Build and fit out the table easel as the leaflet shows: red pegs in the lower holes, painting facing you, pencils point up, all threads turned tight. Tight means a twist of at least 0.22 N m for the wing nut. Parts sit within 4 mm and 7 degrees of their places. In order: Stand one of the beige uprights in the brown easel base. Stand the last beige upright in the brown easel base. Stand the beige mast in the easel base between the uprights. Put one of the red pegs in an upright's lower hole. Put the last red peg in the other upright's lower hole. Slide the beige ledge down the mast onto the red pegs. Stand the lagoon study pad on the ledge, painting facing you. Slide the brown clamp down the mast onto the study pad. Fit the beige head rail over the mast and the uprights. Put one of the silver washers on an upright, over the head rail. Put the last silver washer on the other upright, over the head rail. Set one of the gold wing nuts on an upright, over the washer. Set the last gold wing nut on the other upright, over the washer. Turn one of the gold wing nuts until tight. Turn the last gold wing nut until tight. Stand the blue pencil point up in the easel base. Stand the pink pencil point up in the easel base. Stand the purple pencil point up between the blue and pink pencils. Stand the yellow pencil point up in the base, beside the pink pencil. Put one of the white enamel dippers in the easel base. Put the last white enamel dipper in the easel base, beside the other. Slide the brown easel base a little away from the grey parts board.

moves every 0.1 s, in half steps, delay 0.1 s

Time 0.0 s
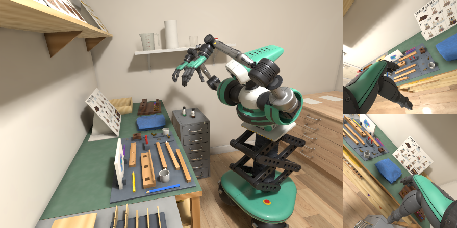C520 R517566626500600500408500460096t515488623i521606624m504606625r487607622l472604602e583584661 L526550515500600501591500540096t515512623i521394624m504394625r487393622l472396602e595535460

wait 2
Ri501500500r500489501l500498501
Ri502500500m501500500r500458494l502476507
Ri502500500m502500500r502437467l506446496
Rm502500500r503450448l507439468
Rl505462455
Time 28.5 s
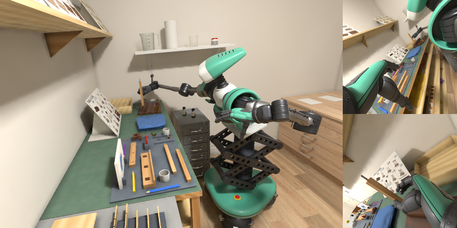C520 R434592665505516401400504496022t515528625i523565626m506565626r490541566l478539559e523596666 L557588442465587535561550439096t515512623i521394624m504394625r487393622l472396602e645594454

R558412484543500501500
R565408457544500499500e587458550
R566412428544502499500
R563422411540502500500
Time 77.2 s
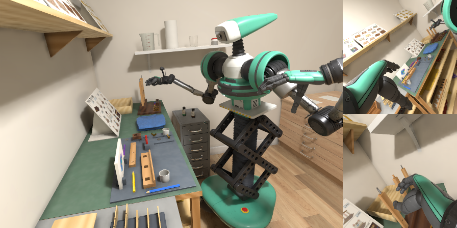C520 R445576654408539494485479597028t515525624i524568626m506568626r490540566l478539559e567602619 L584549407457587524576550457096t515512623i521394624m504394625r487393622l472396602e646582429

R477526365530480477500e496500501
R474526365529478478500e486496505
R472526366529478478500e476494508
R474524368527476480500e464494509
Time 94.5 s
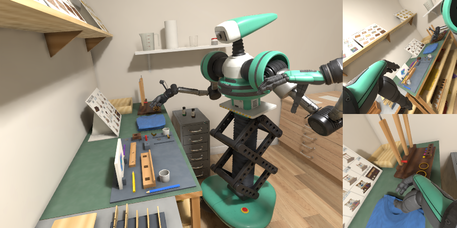C520 R455610606432564465468516593020t515529625i524565626m507565625r490540566l478539560e573594629 L584549407457587524576550457096t515512623i521394624m504394625r487393622l472396602e646582429

R488498384536458481500e414480525
R488496384536458481500e402478516
R488496384534460482500e394478504
R490496383534460482500
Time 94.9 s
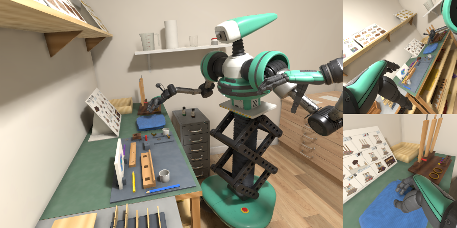C520 R453610583450580467443499582020t515529625i524565626m507565625r490540566l478539560e553590631 L584549407457587524576550457096t515512623i521394624m504394625r487393622l472396602e646582429

R491498384536460481500
R493496383536460481500
R494496382536458481500
R495498379533458481500
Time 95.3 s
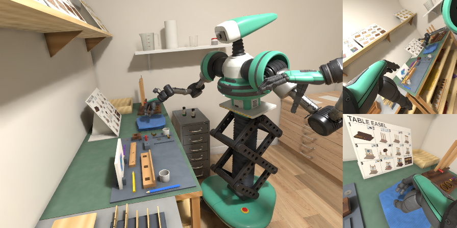C520 R453610560469593479423489562020t515529625i524565626m507565625r490540566l478539560e533590621 L584549407457587524576550457096t515512623i521394624m504394625r487393622l472396602e646582429

R495496379534460482500
R496496378534460482500
R499496378534460482500
R502498379534458482500
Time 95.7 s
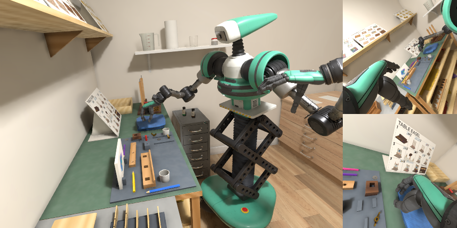C520 R453610536485599496407487535020t515529625i524565626m507565625r490540566l478539560e518591600 L584549407457587524576550457096t515512623i521394624m504394625r487393622l472396602e646582429

R503498383534460482500
R505500389531464484500e456472398
R507500402528468487500
R506502418522472489500
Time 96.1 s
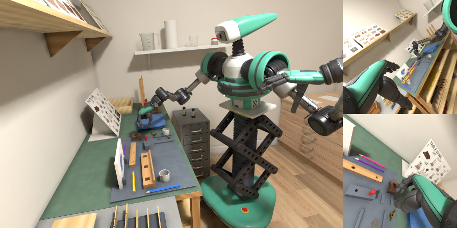C520 R454610517495599515401493510020t515529625i524565626m507565625r490540566l478539560e511588584 L584549407457587524576550457096t515512623i521394624m504394625r487393622l472396602e646582429

R506506438516478491500
R505510456511486494500
R504508475508492497500
hold
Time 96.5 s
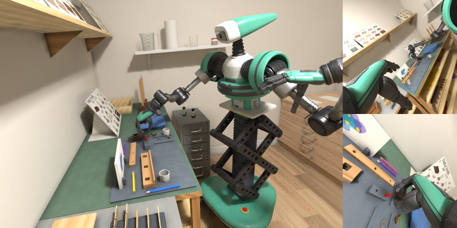C520 R456611503498596529400500493020t515529625i524565626m507565625r490540566l478539560e509583569 L584549407457587524576550457096t515512623i521394624m504394625r487393622l472396602e646582429

R502500499
hold
hold
hold
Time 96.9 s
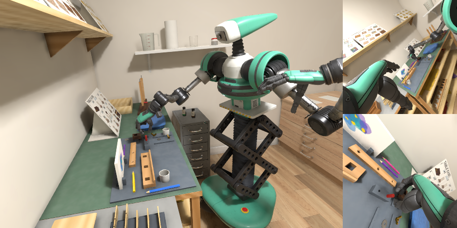C520 R456612502498595530400500493020t515529625i524565626m507565625r490540566l478539560e509583569 L584549407457587524576550457096t515512623i521394624m504394625r487393622l472396602e646582429

R497506500500498500500t500499500i500501500m500501500
R496516498500496500500
R496524498499494498500
R499528498
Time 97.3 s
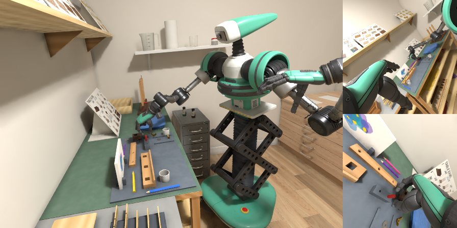C520 R455614502497596529400500490022t515528625i524565626m507565625r490540566l478539560e509584570 L584549407457587524576550457096t515512623i521394624m504394625r487393622l472396602e646582429

R498526501500498500500
R500524500
R500518500
R500512500
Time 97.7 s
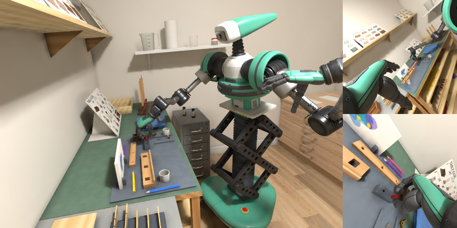C520 R455619502497596529401500489022t515528625i524566626m507566625r490540566l478539560e510586570 L584549407457587524576550457096t515512623i521394624m504394625r487393622l472396602e646582429

R500506500
hold
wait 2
Rt500506500i500493500m500495500
hold
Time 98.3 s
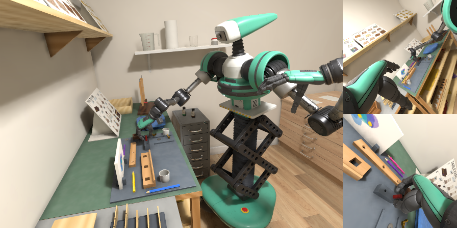C520 R455620502497596529401500489022t515528625i524565626m507565625r490540566l478539560e510586570 L584549407457587524576550457096t515512623i521394624m504394625r487393622l472396602e646582429

Rt500506500i500493500m500495500
Rt500506500i500493500m500495500
Rt500505500i500493500m500495500
Rt500506500i500493499m500495500
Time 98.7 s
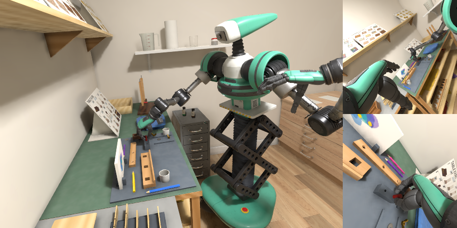C520 R455620502497596529401500489008t515535625i524557626m507559625r490540566l478539560e510586570 L584549407457587524576550457096t515512623i521394624m504394625r487393622l472396602e646582429

Rt501506498i499496498m499498499
Rt502513495i498495498m499495497r500500497l501500498
Rt502520492i497493497m499491495
Rt502520492i498492497m500490495r500500497l501500497
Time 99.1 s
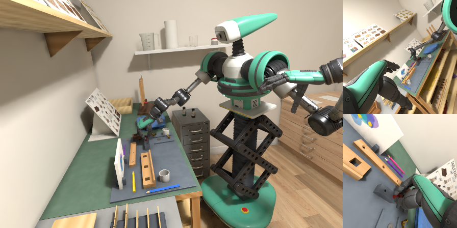C520 R455620502497596529401500489002t515538624i524553626m506558626r490540565l479539558e510586570 L584549407457587524576550457096t515512623i521394624m504394625r487393622l472396602e646582429

R500494500t502517494r500500497
R498488501t501513495i499493497m500492496r500500497l501500498
R498478501i498494498m499491496r500500497l501500498
R500468500t501514495i498495498r500500497l500500498
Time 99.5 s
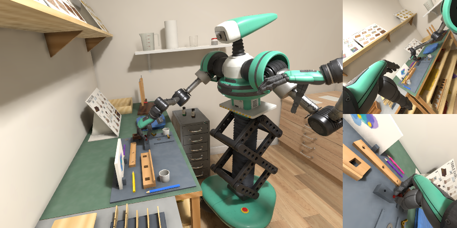C520 R455619502497596529401500489001t515538624i524551625m507558625r490540561l479539556e510585570 L584549407457587524576550457096t515512623i521394624m504394625r487393622l472396602e646582429

R500462500t501515495l500500498
R500462500r500501497l500500498
R500468500
R500474500
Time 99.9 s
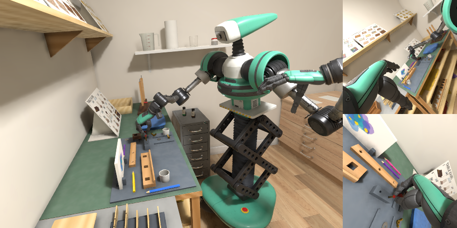C520 R455612502497596529401500489001t515539624i524552625m506558626r490540558l479539553e509583569 L584549407457587524576550457096t515512623i521394624m504394625r487393622l472396602e646582429

R500482500m500490495r499501499l500501499
Rt501515494
Rt501516494r500501499l500501499
Ri498494498r500501499l500501499
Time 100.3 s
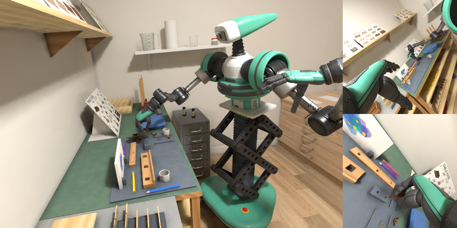C520 R455609502497596529401500489001t515539624i524552625m507558625r490541557l479540552e508583569 L584549407457587524576550457096t515512623i521394624m504394625r487393622l472396602e646582429

Rm499489495l500501499
Rt501517494r500501499l501499502
Rm499492496l501499502
hold
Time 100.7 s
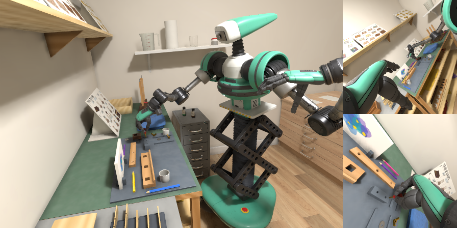C520 R455609502497596529401500489001t515539624i524552625m506558625r490542556l478541551e508583569 L584549407457587524576550457096t515512623i521394624m504394625r487393622l472396602e646582429

Rl501499501
Rt501515494
Rl501499501
hold
hold
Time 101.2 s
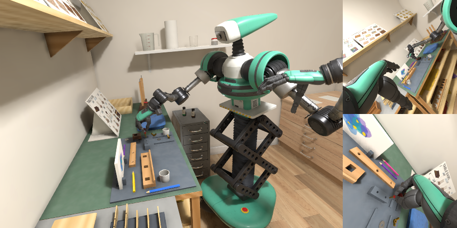C520 R455609502497596529401500489001t515540624i524552625m506559626r490543556l479539553e508583569 L584549407457587524576550457096t515512623i521394624m504394625r487393622l472396602e646582429

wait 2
R503496500500490500500
R504490502500480500500
R503482510500468503500e492496546
R501474524501456504500
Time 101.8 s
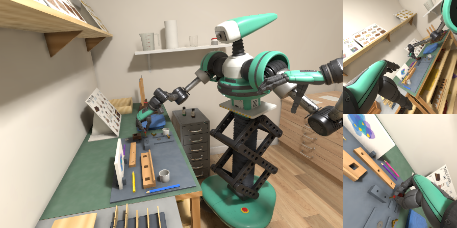C520 R455607502493596529403500477001t515540624i524552625m506559626r490543556l479539553e507583573 L584549407457587524576550457096t515512623i521394624m504394625r487393622l472396602e646582429

R492462556511448512500
R486454588522446519500
R481458612531454522500
R482468623539466519500
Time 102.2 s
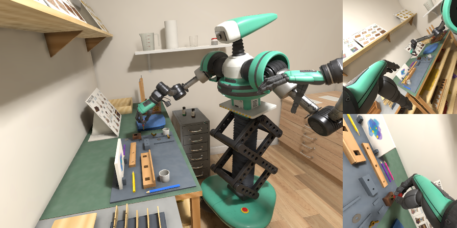C520 R452599518471589535417495445000t514540624i524552625m506559626r490543556l479539553e506579594 L584549407457587524576550457096t515512623i521394624m504394625r487393622l472396602e646582429

R483476628544478515500
R488484628547484510500e516450595
R495490631549488506500
R501496632551490502500
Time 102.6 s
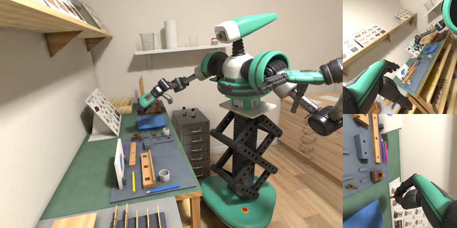C520 R449595541459574553425505434000t514540624i524552625m506559626r490543556l479539553e508572610 L584549407457587524576550457096t515512623i521394624m504394625r487393622l472396602e646582429

R508502631554494495500
R514506629554496489500
R521510629554498485500
R526514628554500482500
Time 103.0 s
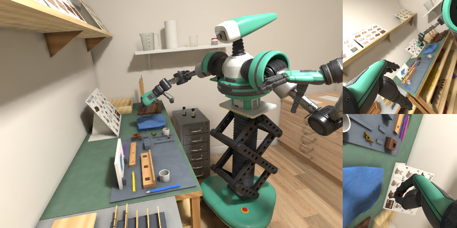C520 R450595568458552574429531437000t514540624i524552625m506559626r490543556l479539553e514562625 L584549407457587524576550457096t515512623i521394624m504394625r487393622l472396602e646582429

R531518629555502477500
R534520627554502472500
R537522627553502468500
R540524627553502463500
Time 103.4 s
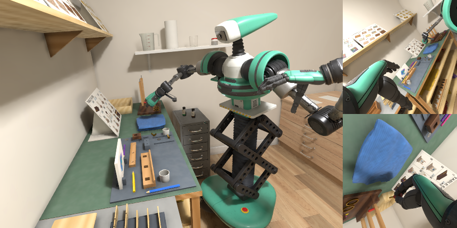C520 R457598598465524591438567459000t514540624i524552625m506559626r490543556l479539553e523551638 L584549407457587524576550457096t515512623i521394624m504394625r487393622l472396602e646582429

R543526628553502461500
R544526627552502456500
R542524626554502455500
R540520627554500452500
